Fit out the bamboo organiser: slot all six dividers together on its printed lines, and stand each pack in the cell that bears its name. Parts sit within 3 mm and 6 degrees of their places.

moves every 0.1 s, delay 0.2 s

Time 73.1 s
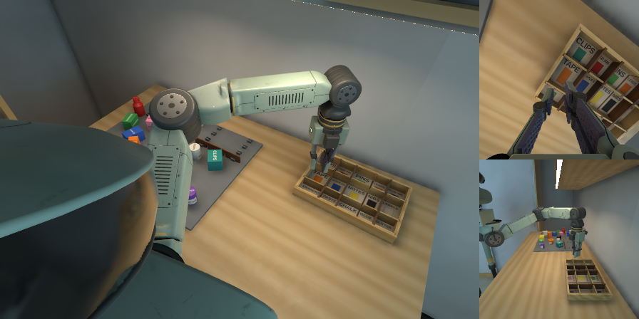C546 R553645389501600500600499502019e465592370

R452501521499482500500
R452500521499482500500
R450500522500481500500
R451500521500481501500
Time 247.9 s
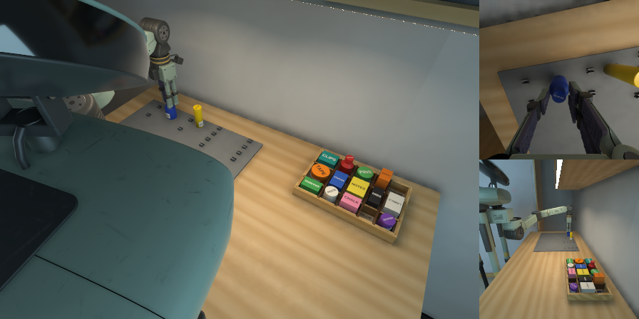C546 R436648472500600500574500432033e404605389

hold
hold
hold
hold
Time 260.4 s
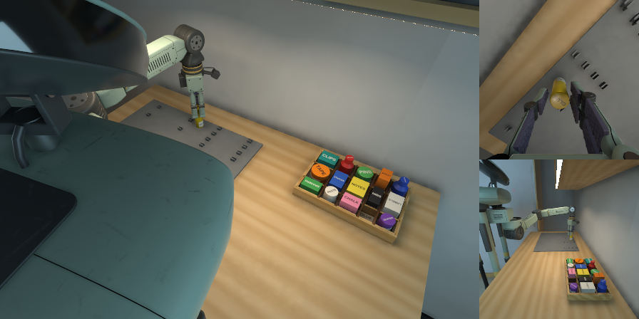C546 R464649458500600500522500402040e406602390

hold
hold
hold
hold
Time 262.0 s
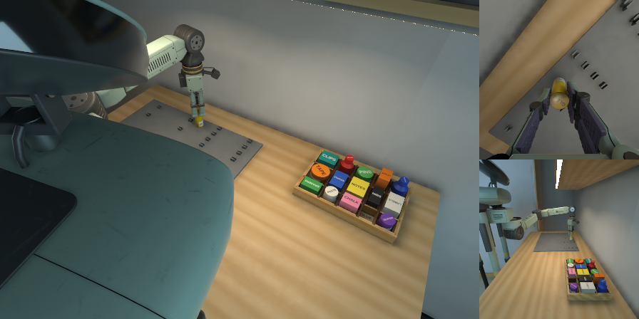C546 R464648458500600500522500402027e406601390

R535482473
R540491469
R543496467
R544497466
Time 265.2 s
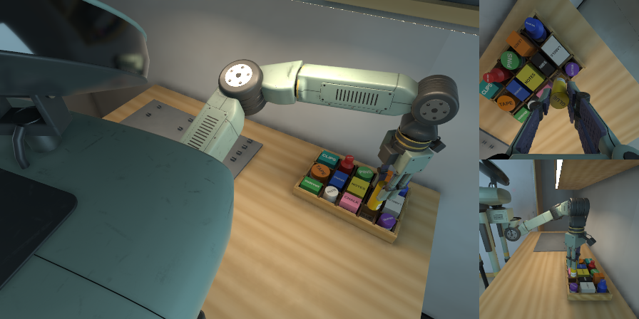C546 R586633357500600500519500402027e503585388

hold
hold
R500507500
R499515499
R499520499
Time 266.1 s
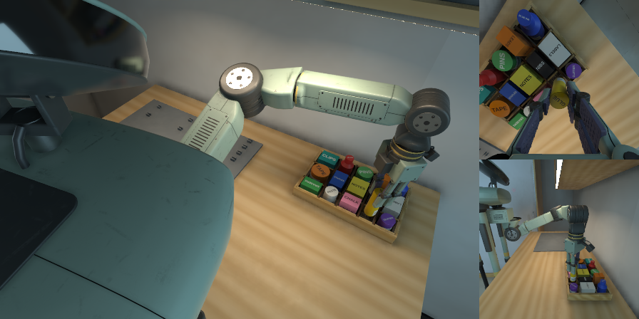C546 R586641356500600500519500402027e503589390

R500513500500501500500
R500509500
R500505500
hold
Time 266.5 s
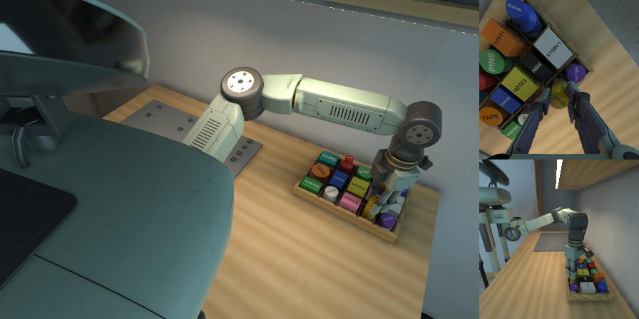C546 R586647356500600500518500402027e503591391

hold
hold
R500500500500500500510
R500500500500500500508
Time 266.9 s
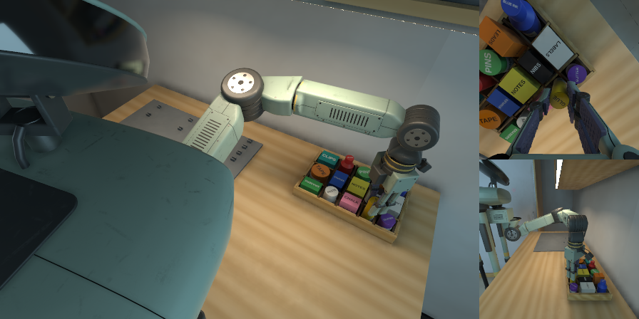C546 R586649356500600500518500402027e503592391

hold
hold
hold
hold
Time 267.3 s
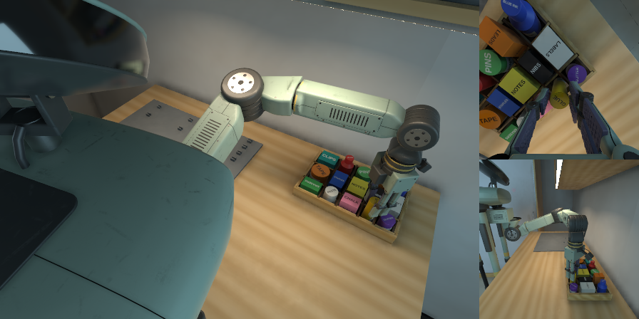C546 R586649356500600500518500402035e503592391

R500492500
R500481500
R500468501
R501460504500500500540
R503459512500500500540
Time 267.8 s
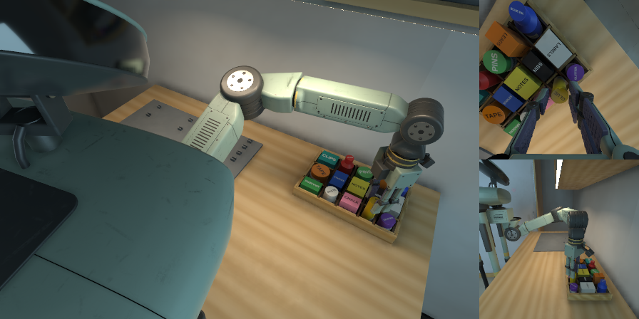C546 R586643356500600500518500402035e503590391

R506463522500500500540
R509473534500500500540
R511486540501500500540
R511495539501500500540
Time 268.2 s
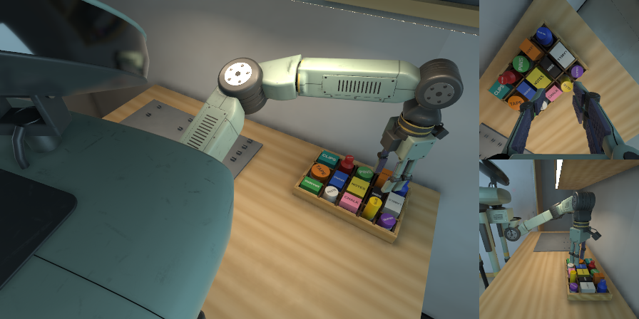C546 R588627363500600499518499402053e503584388

R509499533500500500540
R507501524500500500540
R504501514501500500536
R502501506
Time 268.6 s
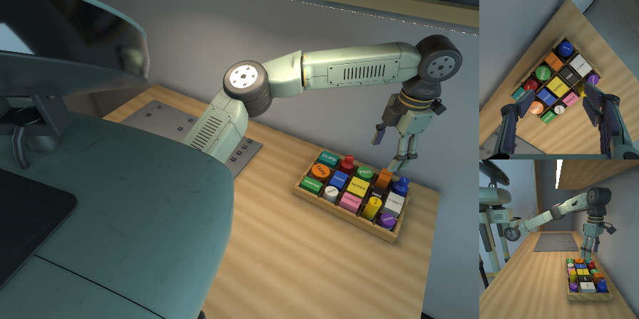C546 R593624379500600499518499402088e505585386

hold
R500500501
hold
hold
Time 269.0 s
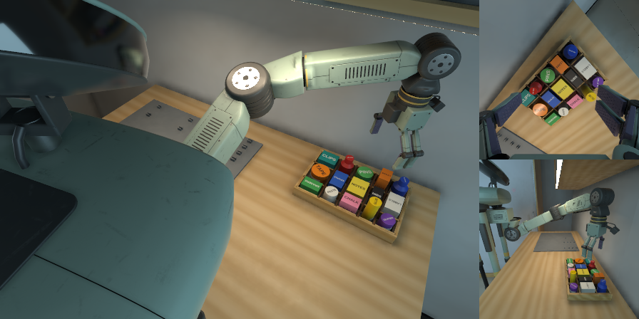C546 R594624381500600500518500402120e506586386

hold
hold
hold
hold
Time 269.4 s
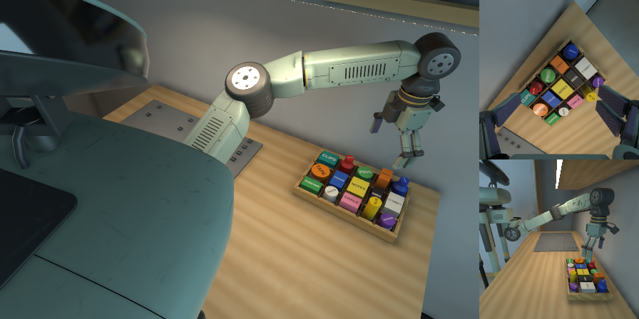C546 R594624381500600500518500402120e506586386

hold
hold
hold
hold
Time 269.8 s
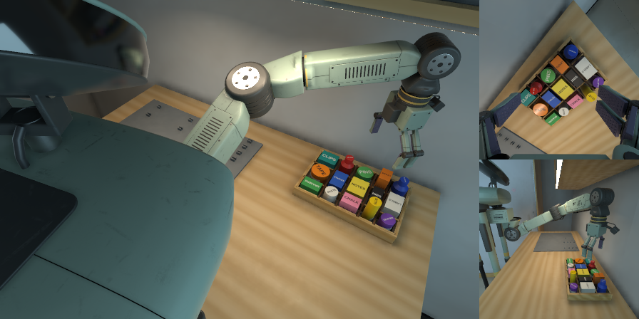C546 R594624381500600500518500402120e506586386

done
